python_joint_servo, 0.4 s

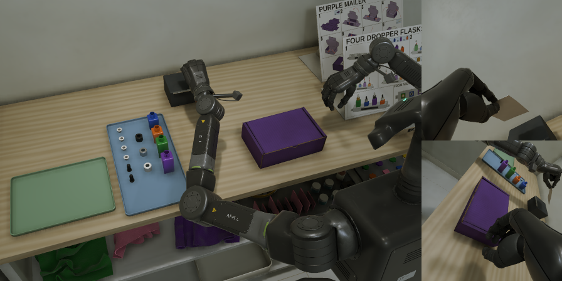R joints 90 48 -59 95 106 -83 -33, 507 -172 949, 0 0 -100, 17 99 0, 15, tips 15 32 125, 21 61 125, 4 61 125, -12 62 122, -28 64 109. L joints 70 31 -44 77 -7 -30 58, 796 226 998, 85 -4 -53, -53 3 -85, 0, tips 15 -40 124, 17 -52 126, 6 -44 68, -10 -41 61, -22 -41 55. Torso joints 180. Base. Camera -247 601 1838, 62 -27 -73, -38 -93 2
right.servo_j([1.570, 0.837, -1.026, 1.655, 1.849, -1.454, -0.572])
right.gripper.move(0.015)
right.move_thumb(0.015, 0.032, 0.125)
right.move_index(0.021, 0.061, 0.125)
right.move_middle(0.004, 0.061, 0.125)
right.move_ring(-0.012, 0.062, 0.122)
right.move_little(-0.028, 0.064, 0.109)
left.servo_j([1.222, 0.544, -0.768, 1.346, -0.115, -0.522, 1.008])
left.gripper.move(0.000)
left.move_thumb(0.015, -0.040, 0.124)
left.move_index(0.017, -0.052, 0.126)
left.move_middle(0.006, -0.044, 0.068)
left.move_ring(-0.010, -0.041, 0.061)
left.move_little(-0.022, -0.041, 0.055)
torso.move(0.180)
base.move(0.000, 0.000, 0.000)

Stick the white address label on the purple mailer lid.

right.servo_j([1.582, 0.756, -1.043, 1.560, 1.831, -1.460, -0.629])
right.gripper.move(0.014)
right.move_middle(0.004, 0.061, 0.126)
left.servo_j([1.081, 0.601, -0.762, 1.789, -0.192, -0.855, 1.048])
left.move_thumb(0.016, -0.043, 0.123)
left.move_index(0.017, -0.048, 0.124)
left.move_middle(0.006, -0.044, 0.069)
left.move_little(-0.021, -0.041, 0.055)
